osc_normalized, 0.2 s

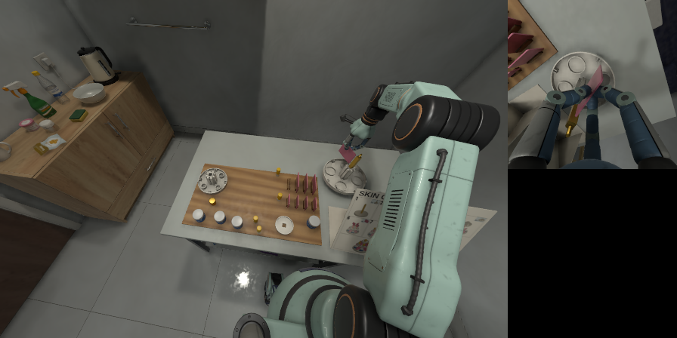R 622 -147 961, -2 4 -100, 45 -89 -5, 2, tips 0 -10 147, 7 4 146, -7 4 147. Base. Camera 38 220 1559, 55 8 -83, 14 -99 0

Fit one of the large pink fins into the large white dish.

[-0.002, -0.002, -0.048, 0.000, 0.000, 0.000, 1.00, 0.000, 0.000, 0.000, -0.025, 0.007, -0.012, 0.024, 0.012, -0.011, 0.000, 0.000, 0.000]
